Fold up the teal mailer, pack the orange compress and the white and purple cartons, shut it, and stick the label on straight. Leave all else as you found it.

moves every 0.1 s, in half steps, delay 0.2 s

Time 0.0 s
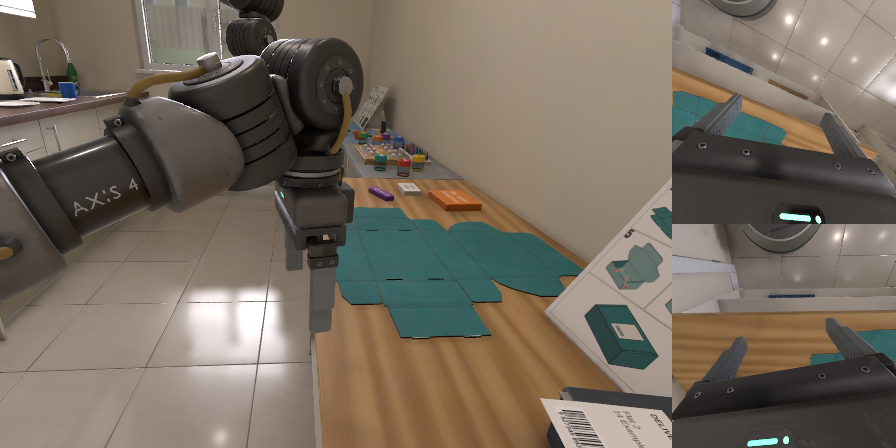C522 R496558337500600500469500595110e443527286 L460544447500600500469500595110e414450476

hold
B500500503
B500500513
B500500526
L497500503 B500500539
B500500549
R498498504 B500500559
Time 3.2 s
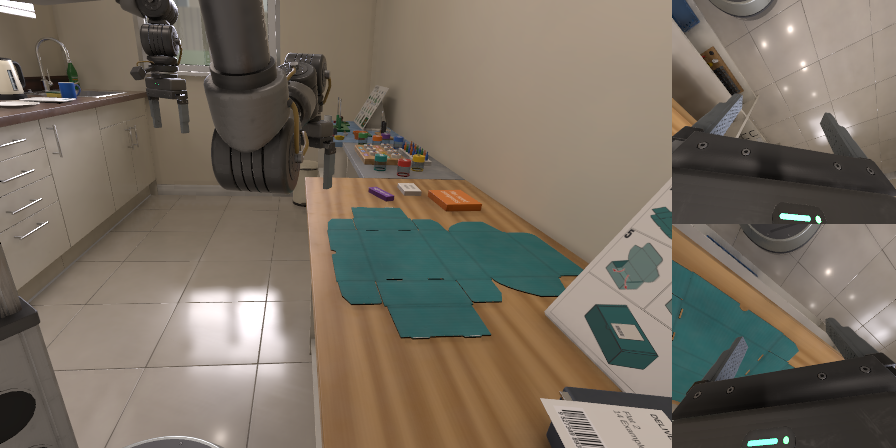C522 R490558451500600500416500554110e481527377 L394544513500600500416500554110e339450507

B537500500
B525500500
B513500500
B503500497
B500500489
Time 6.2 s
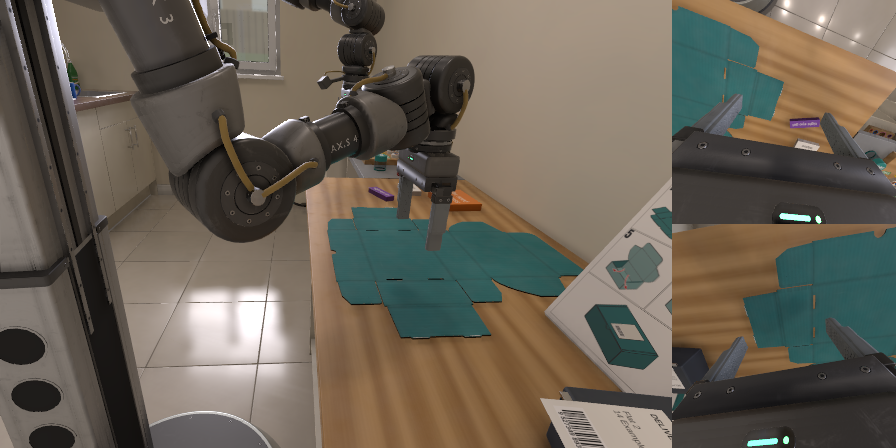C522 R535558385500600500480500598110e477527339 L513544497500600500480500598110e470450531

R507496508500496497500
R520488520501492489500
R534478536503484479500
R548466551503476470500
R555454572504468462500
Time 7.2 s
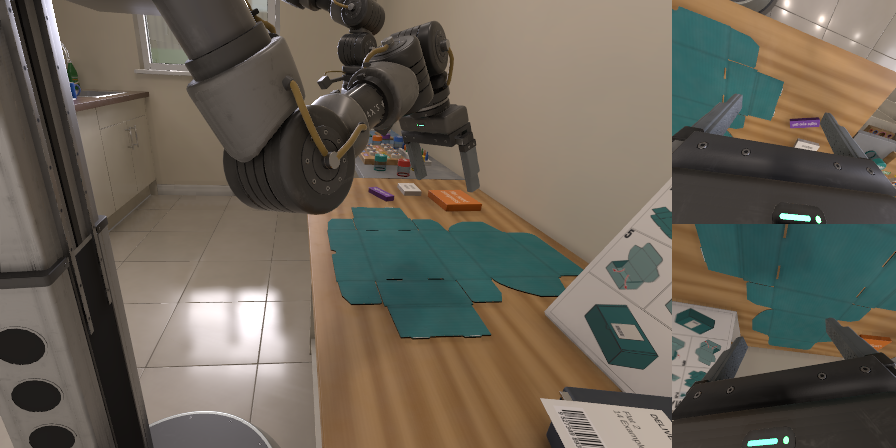C522 R553540415544588518441514580110e495519341 L513544497500600500480500598110e470450531

R460442643508416451500e578446504
R432464629500410457500e579440503
R409486606491402463500e581430504
R401504575482400468500e582416506
R405520540475400471500e579406508
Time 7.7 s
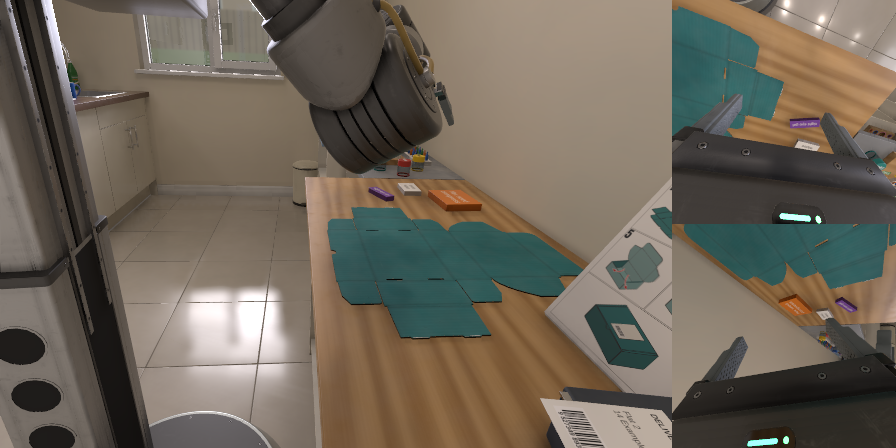C522 R543527448550566555414542529110e511508342 L513544497500600500480500598110e470450531

R420524509469406474500e574398512
R440524483465412475500e567392516
R461520462461416476500e560384520
R480518443459424477500e548384519
R497514426457432482500e539384517
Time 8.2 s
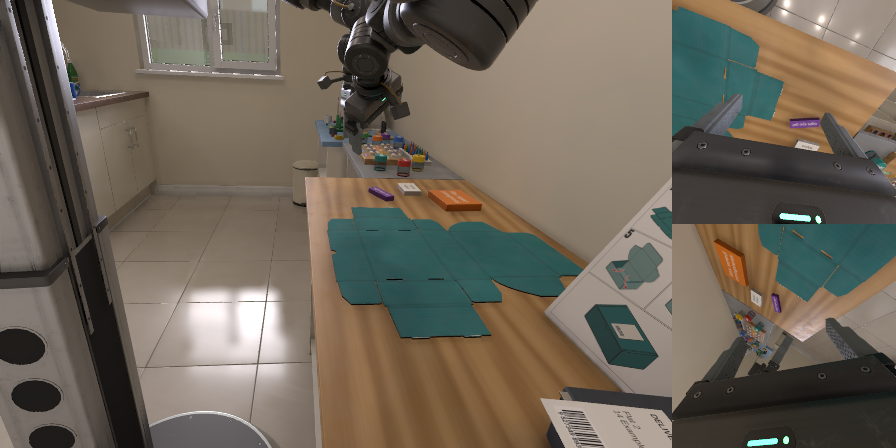C522 R522532451511576563445558440110e534477347 L513544497500600500480500598110e470450531

R512508413454440484500e530386516
R525502404454450487500e522392513
R535494400457460490500e513400515
R541486404459468493500e508406506
R540480412464476495500e502418509
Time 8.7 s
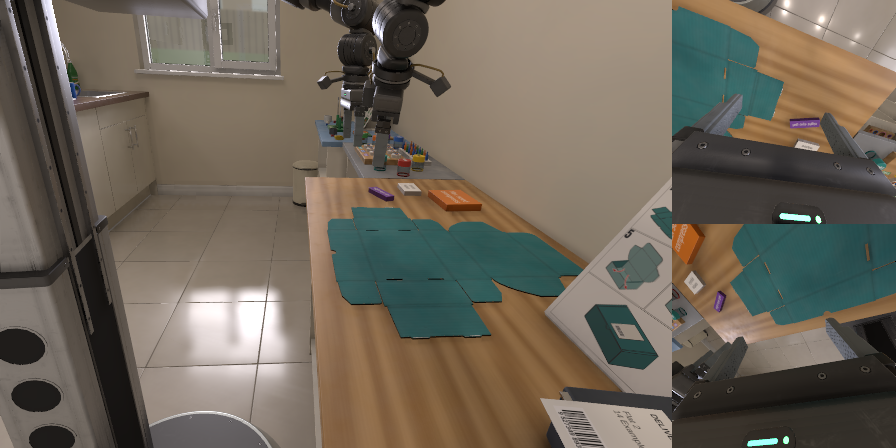C522 R527534428499595531492531405110e541448350 L513544497500600500480500598110e470450531

R537476420468482496500e501428507
R533476431473486497500e497442505
R526478445479490497500e495456507
R517484461483494499500e497474505
R510488478e495478507
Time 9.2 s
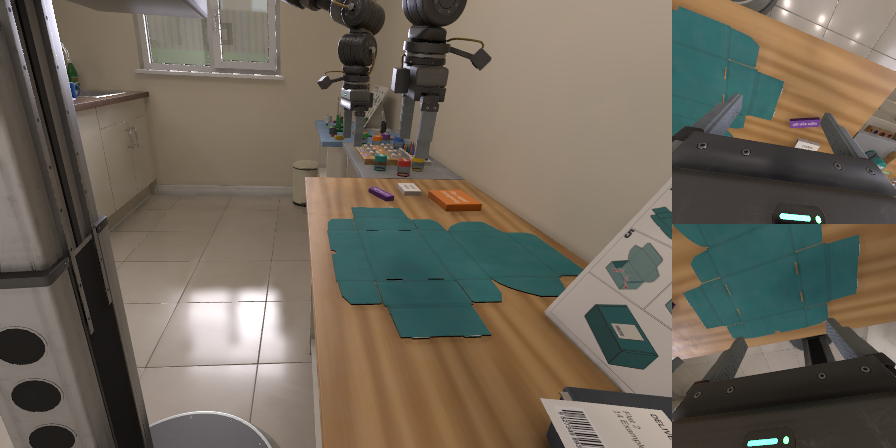C522 R536529409500600504509504400110e541431351 L513544497500600500480500598110e470450531

R504498489494498500500e498494504
Re498500504
R498500501500500500500
R498500501
L502498499500504500490
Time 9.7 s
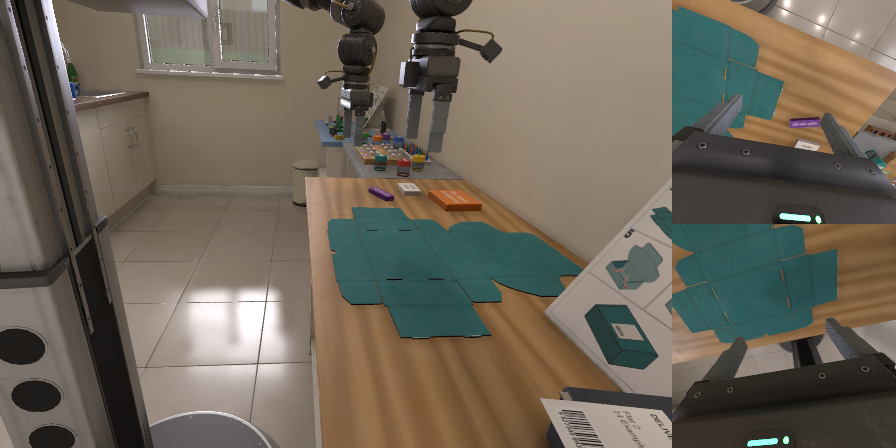C522 R538527406500600499510499401110e541429352 L513544497500600500480500598110e470450531

L512494495500530500500
L523488490500560500480
L531486486500576500500
L532486485500578500490
L532486485500580500500e534480481
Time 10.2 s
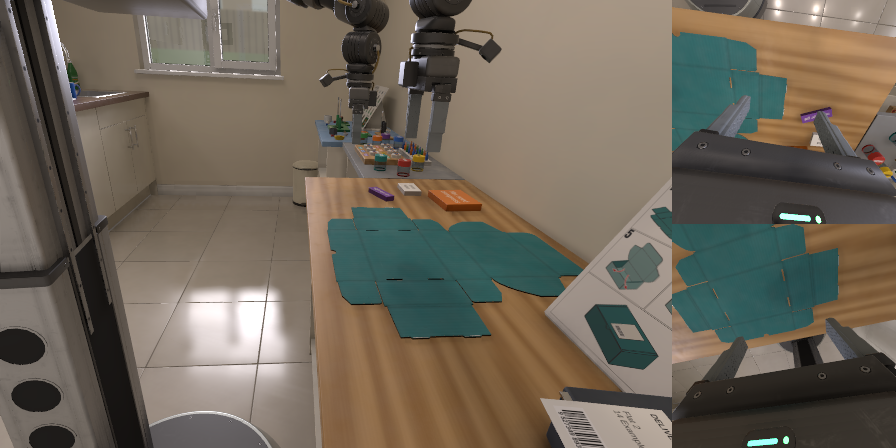C522 R537527406500600500510500401110e541429352 L516542496500600500509500600090e472449530

L531484484500580500490
L532484485502578499500
L531486486500578500490
L531486486500580500500
L531486486500580500490
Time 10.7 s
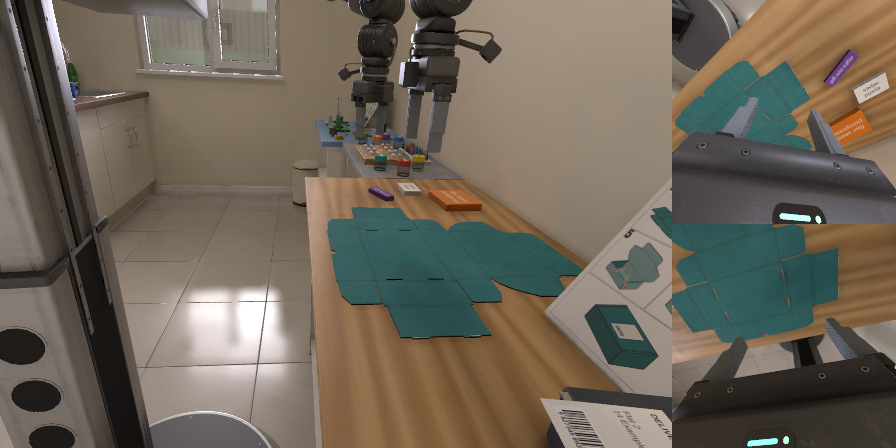C522 R537527406500600500510500401110e541429352 L526538492500600500578500562060e482445525

L531486486500578500500
L532484485500578500490e530478477
L532484485500578500500e529474475
Re502500499 L531486486500578500490e526478478
L531486486500580500500e526480478
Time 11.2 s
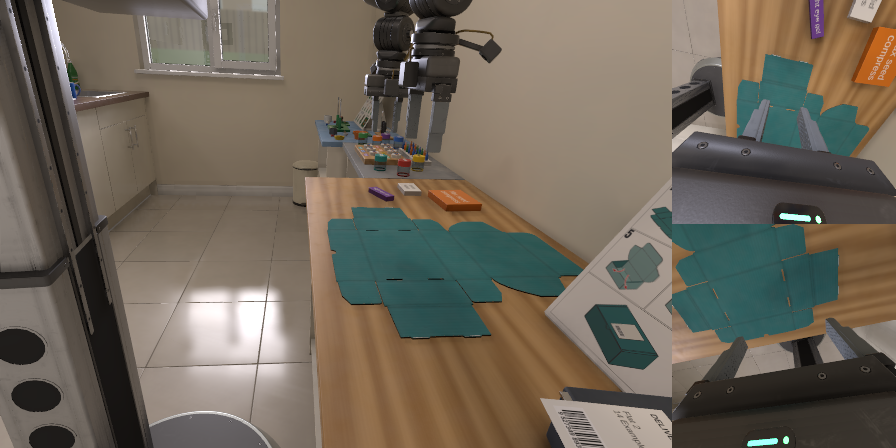C522 R537527406500600500510500401110e541429352 L534534488499600500600501493040e489440519

L531486486502580499491e526478478
L531486486502578499500
L532484485499580498490
L529486485500578500500
L531484486500578500490
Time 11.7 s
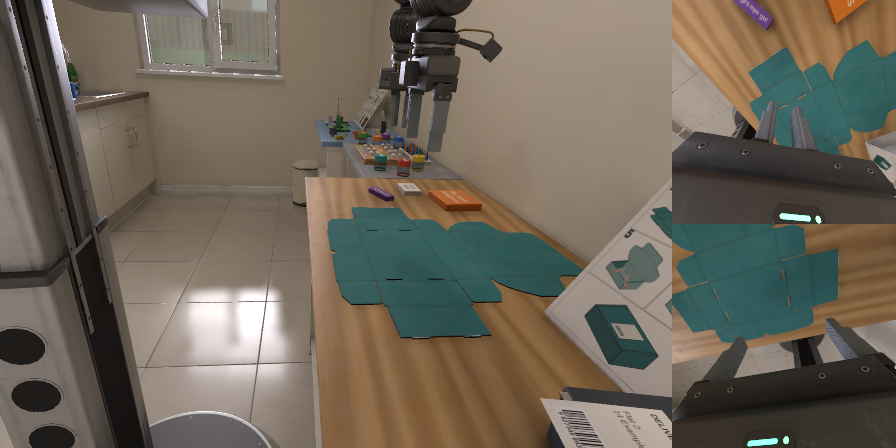C522 R538527406500600500510500401110e541429352 L542531485500600500574500433014e495435514

L532486485500580500500
L529486488500576500500
L519490491500550500500
L507496496500520500500
hold
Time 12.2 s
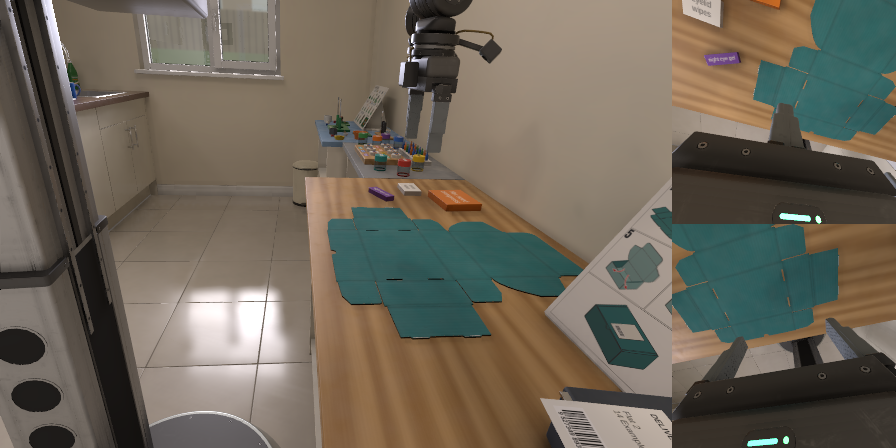C522 R538527406500600500510500401110e541429352 L550527481500600500514500401000e501431506

hold
R500502500 L498502501
R500512500e500510500 L500510500e500504500
R500524500e500524500 L500524497e500518500
R500536500e500536500 L500536497e500534500
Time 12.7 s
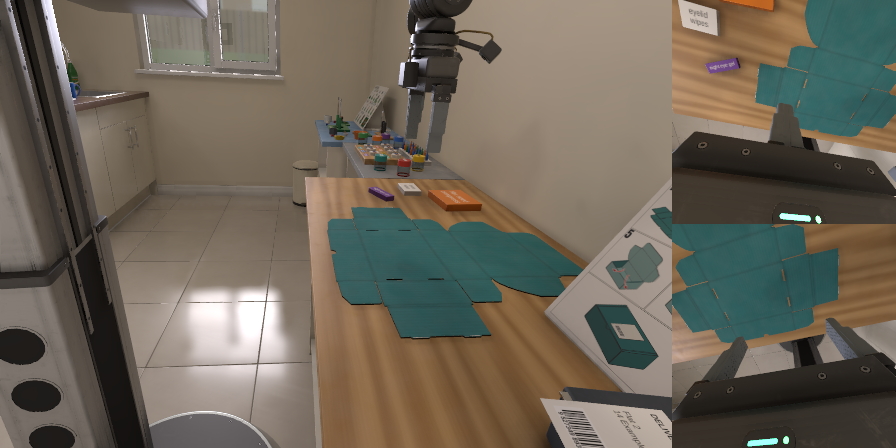C522 R537528406500600500510500401110e541430352 L550528481500600500510500401000e501430505

R502548499e500544500 L500548500e500544500
R500550500e500548500 L500552503e500548500
R500548500e500548500 L498550501e498548501
R500546500e500546500 L500544500e498546501
R499546498e500546500 L502544499e500546500
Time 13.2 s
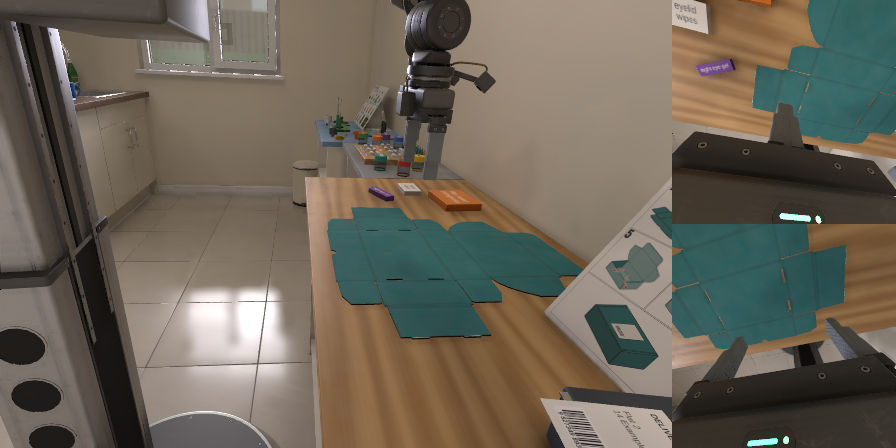C522 R538541406500600500510500401110e541442352 L550541481500600500510500401000e502442505

R499546498e500546500 L500546500e500546500
R500544500e500544500 L499544498e498544501
R500544500e500546500 L500544500e498544501
R500546500e500546500 L500546500e500546500
R499548498e500546500 L500548500e500548500
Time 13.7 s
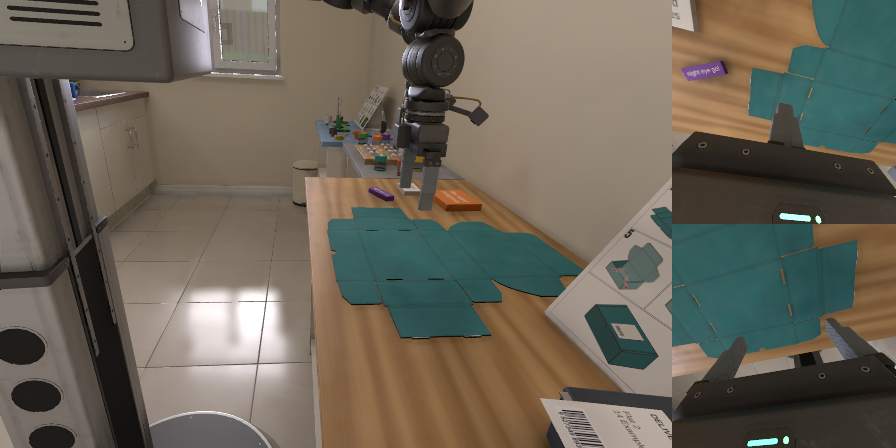C522 R538552406500600500510500401110e541452352 L550551481500600500510500401000e502452505

R500542500e500542500 L500542500e498542501
R500532500e500538497 L499532498e497538503
R500522500e500526497 L499520498e497526503
L500508500
hold
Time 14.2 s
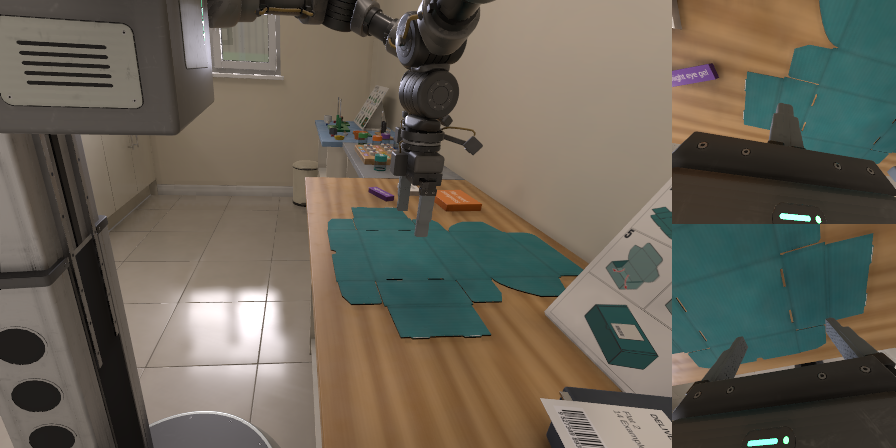C522 R538563406500600500510500401110e541463352 L550562481500600500510500401000e501464505

hold
hold
hold
R505530509500500500463 L512530505
R510560521500500500460 L522558510
R514576525500500500460 L527574513
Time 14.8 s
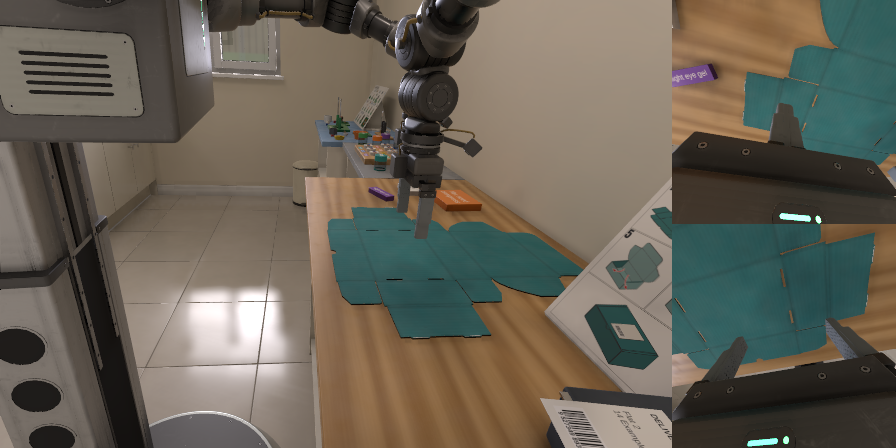C522 R538563406500600500510500401110e541466353 L550563481500600500510500401000e502467504

R517574525500500500460 L532572515
R513572524500500500460 L530572513
R510566521502500499460 L525564510500502497500
R506552513502500499460 L514538507
R501538504502500499467
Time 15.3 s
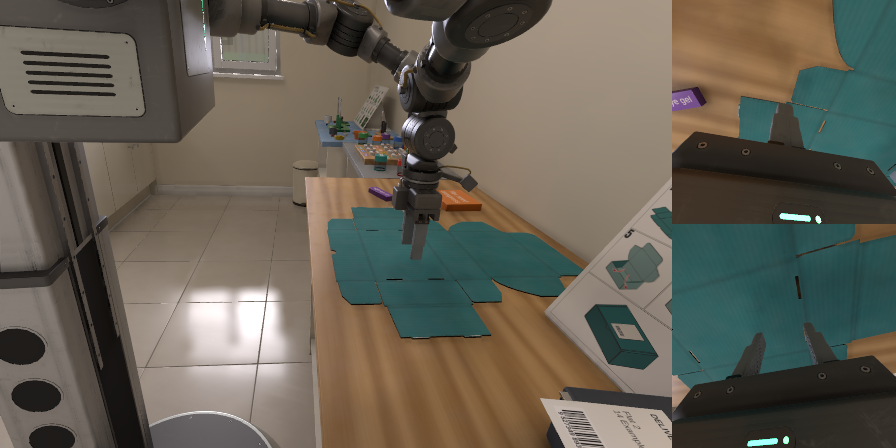C522 R541583413499600500510500401040e537482362 L558583485499600500510500401000e507481496

R500526500 L500500500
R499518498
R500510500
hold
hold
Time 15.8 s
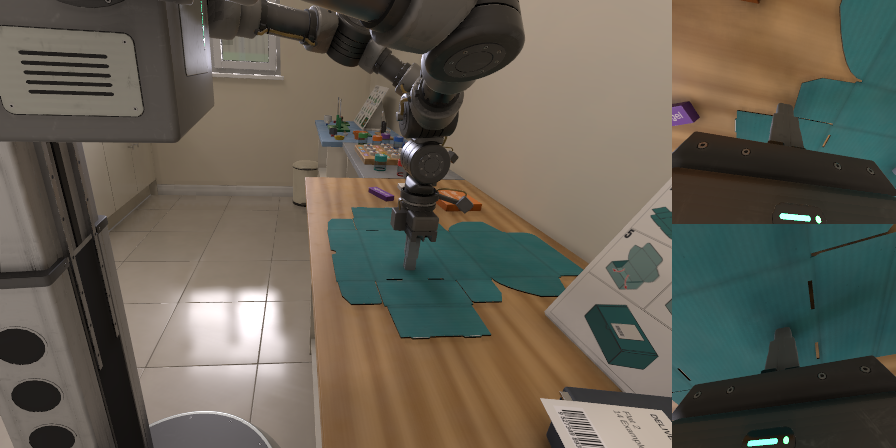C522 R542590414500600500510500401000e536486363 L559586485500600500509500400000e508483495

hold
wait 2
L503502500
hold
L503502500
hold
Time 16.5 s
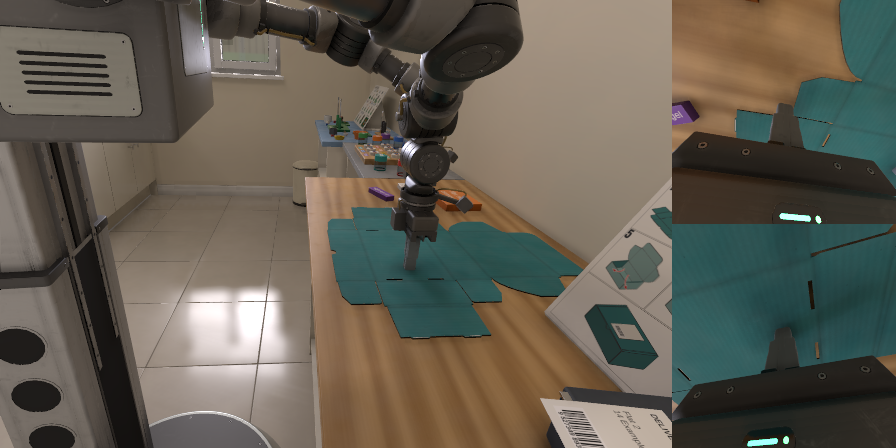C522 R542590414500600500510500401000e536486363 L559586485501600500509500400000e508483495

hold
R503512503 L504518502
R502514506 L506534500
L504534499
R502514506500500500500 L505522496
L505510493
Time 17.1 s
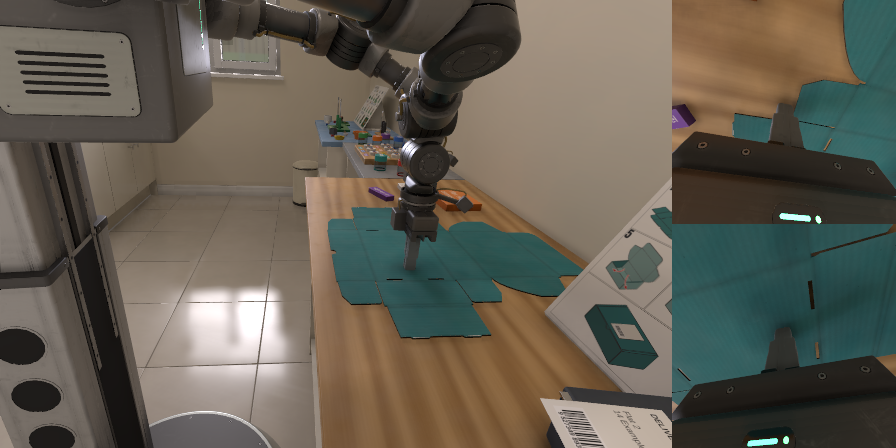C522 R542590414500600500510500401000e536486364 L559589485500600500509500400000e508486494

L504508489
L505508485
L505508482
L504506486
L504502489
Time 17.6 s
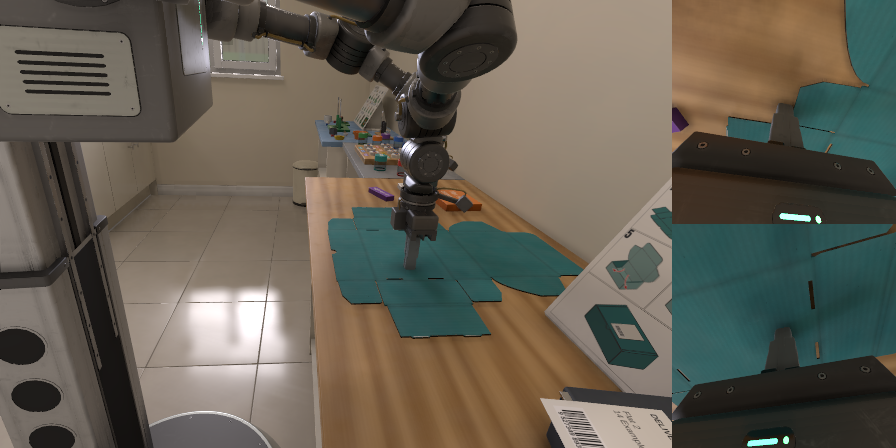C522 R542590414500600499510499401000e535487364 L560591484500600501510501400000e509487492

L504498489
L505494488
L505488488
L502482487
L502478485
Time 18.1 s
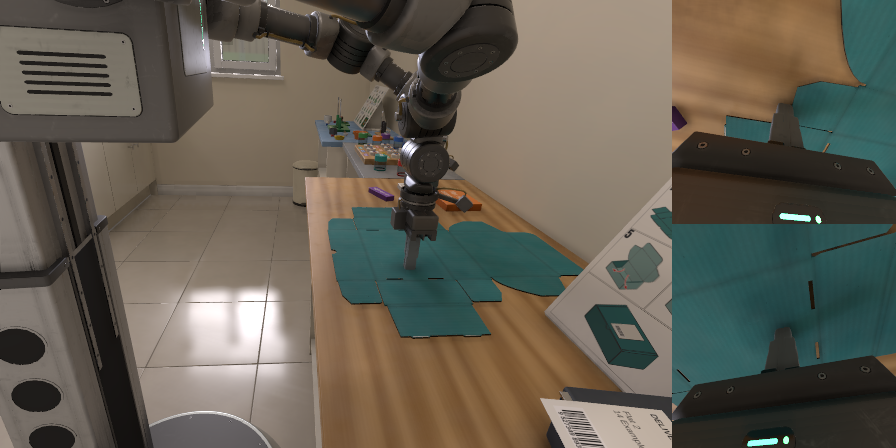C522 R542590414500600499510499401000e535486364 L560590484500600501510501401000e509487492

L501476483
L503472476
L503470473
L505470466
L504474462
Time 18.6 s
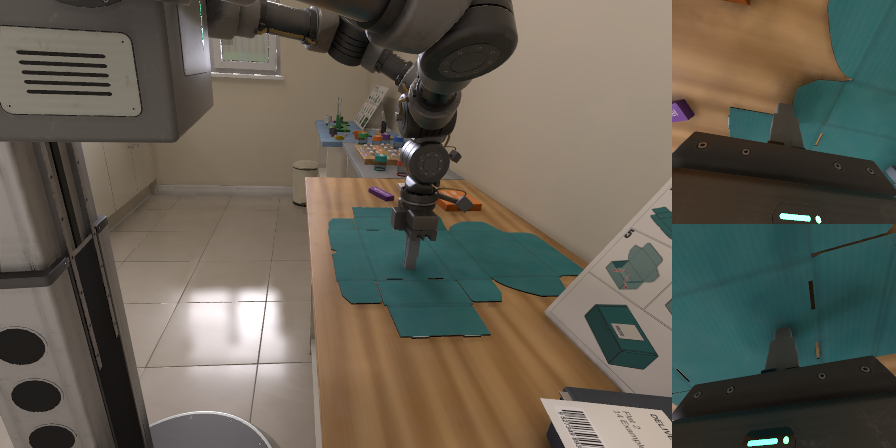C522 R542590414500600499510499400000e535486364 L560583482501600502510501401000e509480493

L504480459
L506488458
L505498454490500501500
L506504455486500499500
L506512458480500499500
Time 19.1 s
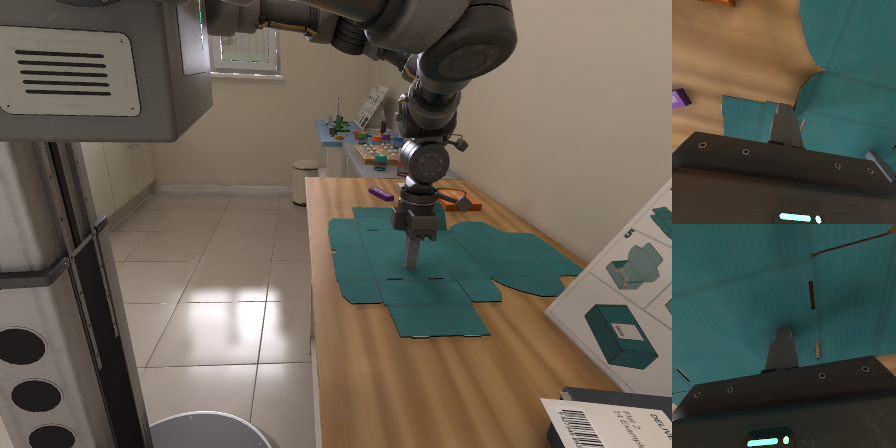C522 R542590414500600500510500400000e535487364 L561576473501600500509500400000e510477491

L506516458475500498500
L506522455472500498500
L506528452475500498500e497526503
L507538457483500499500
L508544464492500499500
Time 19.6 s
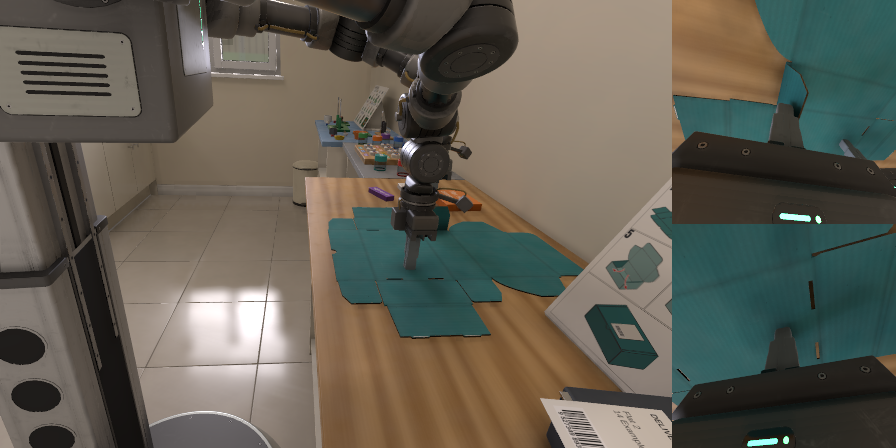C522 R542590414500600500510500400000e535486364 L562579462502598482510482402000e509481493

L504544478
L502538490
L502524499
L503506503
L501480510508500501500
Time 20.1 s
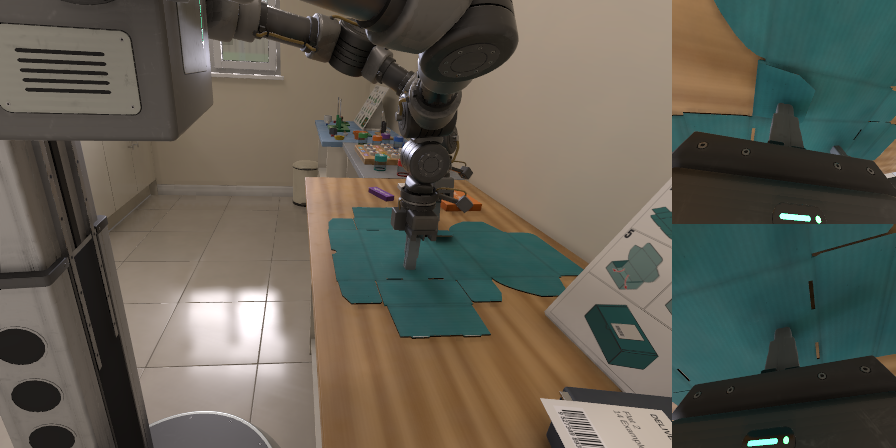C522 R542590414500600500510500400000e535486364 L563589454503597474510474404000e510489489

L500452518515500502500
L500432537521500503500
L492432555527500503500
L466444567527500503500
L434464568521500503500
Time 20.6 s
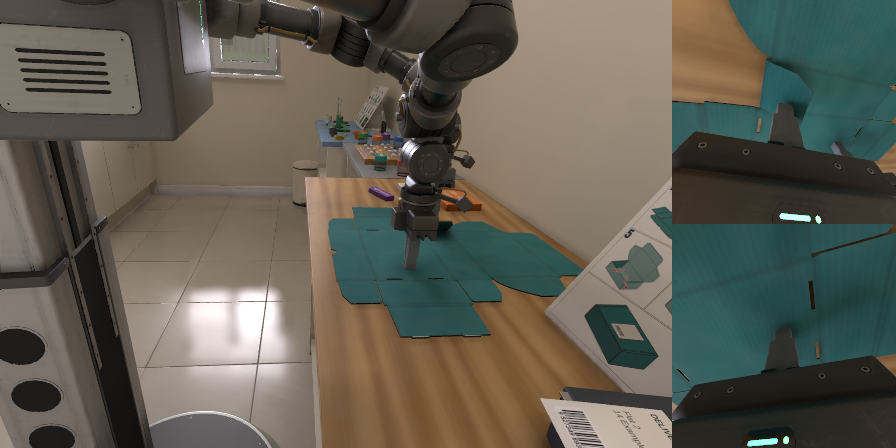C522 R542590414500600500510500400000e535486364 L562580457502599484510484402000e511482490

L414492559513500502500
L403514547
L401528539501500502500
L400534534e449510566
L400536531e449514558
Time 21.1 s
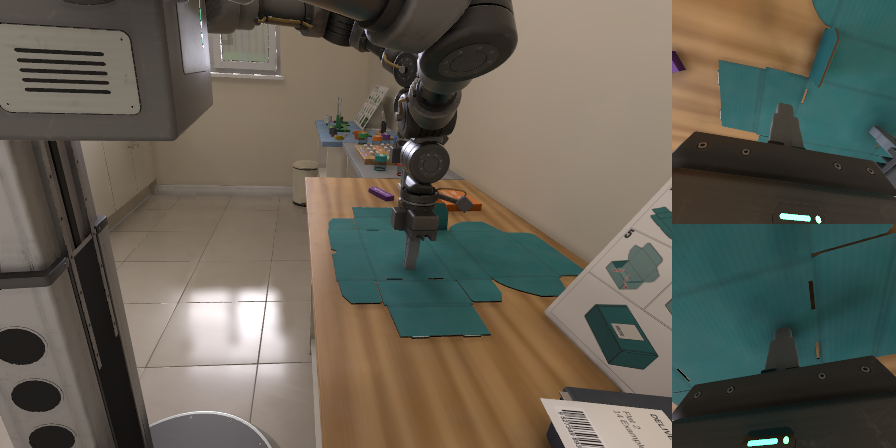C522 R542590414500600500510500400000e535486364 L541573474501600500510500400000e499473509

L399538530e444518557
L405548525e449528548
L421556516
L454540508
L487516503
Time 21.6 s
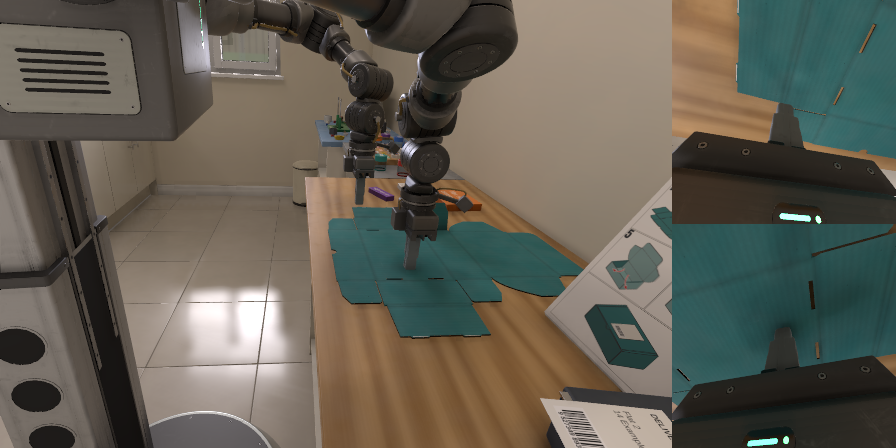C522 R542590414500600500510500400000e535486364 L517582480501600500510500400000e487477520

hold
hold
L501502502
hold
L503508500
R501514504 L504520499
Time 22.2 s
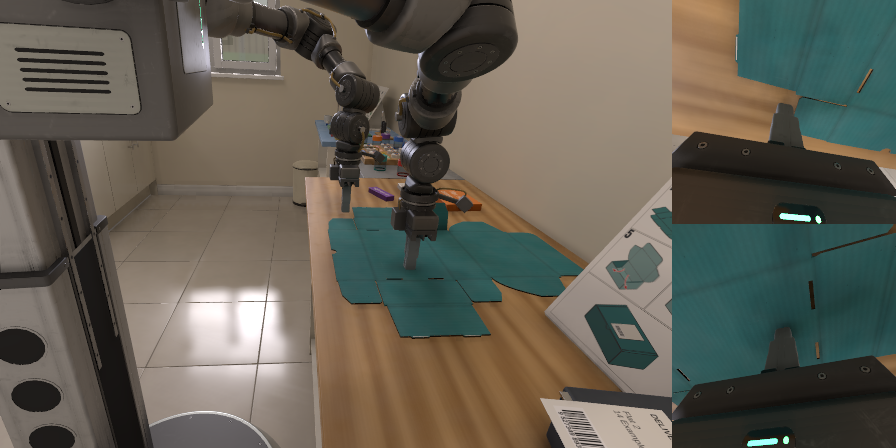C522 R542590414500600500510500400000e535486364 L511587481500600500510500400000e484481523

L504526499
L503522497
L505514493
L504508489
L502508485
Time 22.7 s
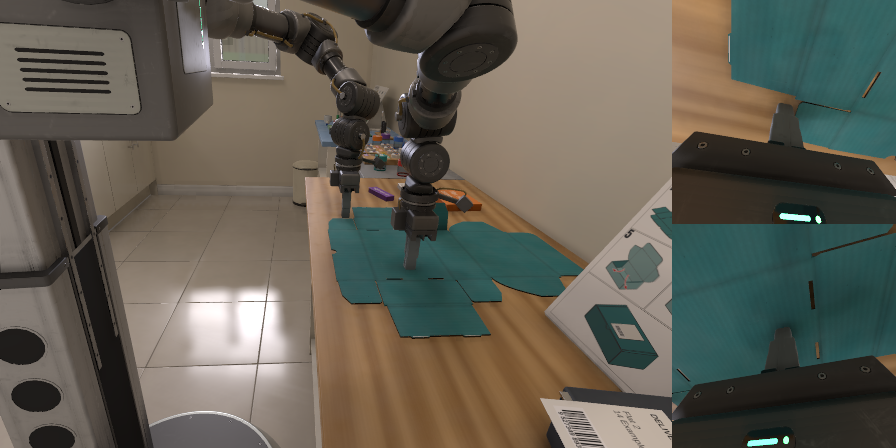C522 R542590414500600499510499401000e535486364 L511591481500600500510500400000e485484522

L504508483
L504508483
L504506486
R500514503501502502500 L505502490497502500500
L503498492
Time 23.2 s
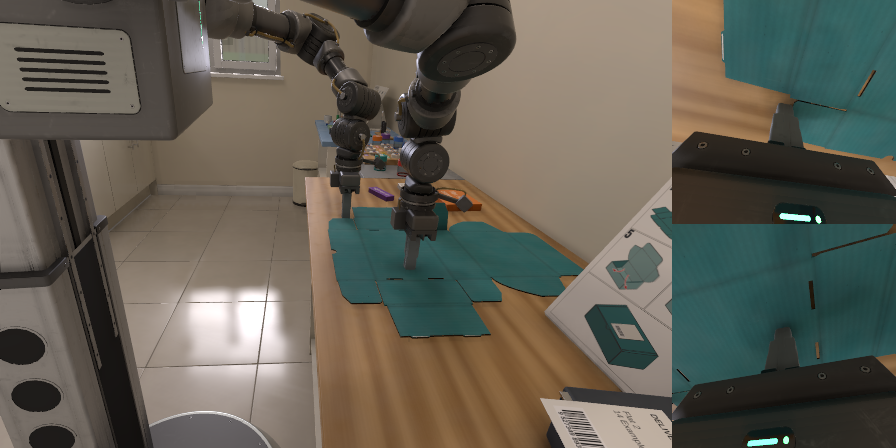C522 R542590414500600499510499401000e535486365 L511591479500600501510501400000e487484520

R501514504 L502492493497500500500
L503484492
L505480490
L505476488
L505470482
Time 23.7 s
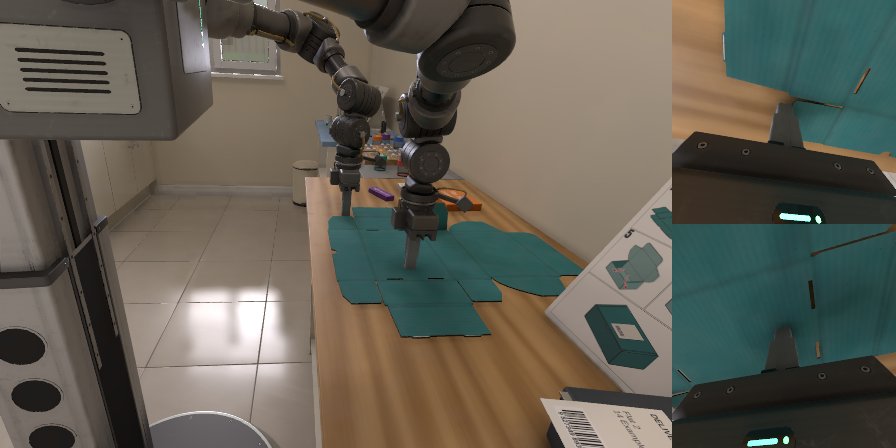C522 R542590414500600499509499400000e535486365 L511589479500600501509501400000e487483520

L506468479
L506470473
L506472468
L507474462e518482484
L507478459e521482482
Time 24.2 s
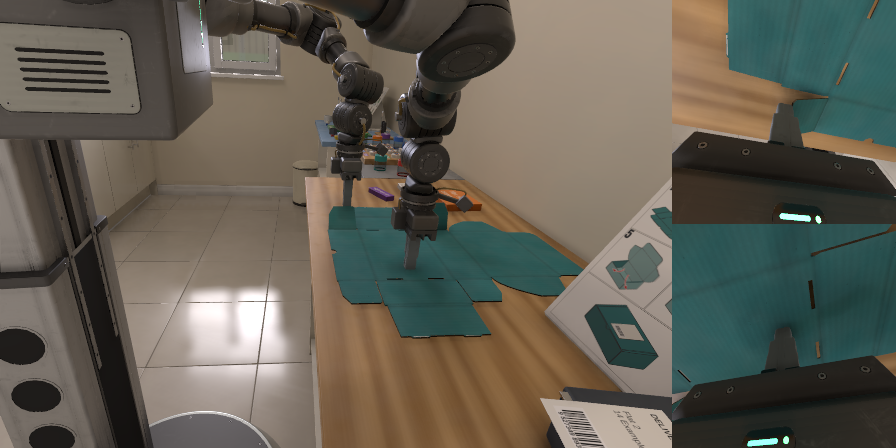C522 R542590414500600499509499400000e535486365 L511579475500600501510501400000e489477519

L507490457494500500500e518492484
L507502457489500499500
L506508458483500499500
L506514458476500497500
L506518455473500497500
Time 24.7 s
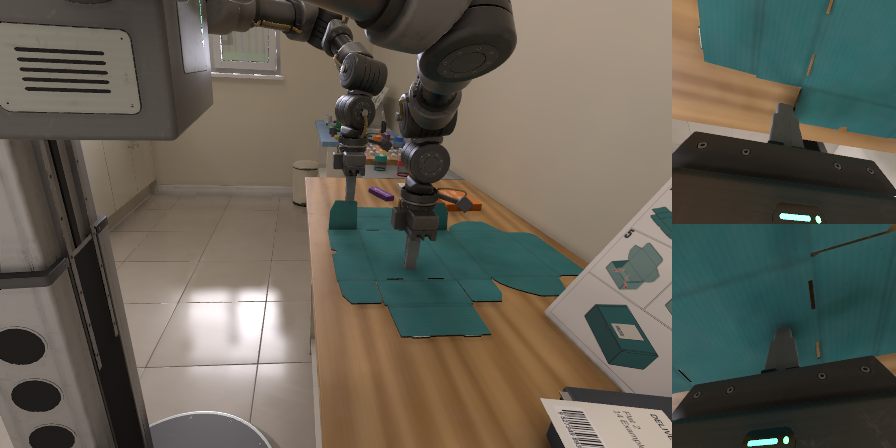C522 R542590414500600500509500400000e535486365 L513576465500600496510496401000e492475516

L507524454475502498500
L507532454479502500500
L507540459486500499500
L505544469
L502542485
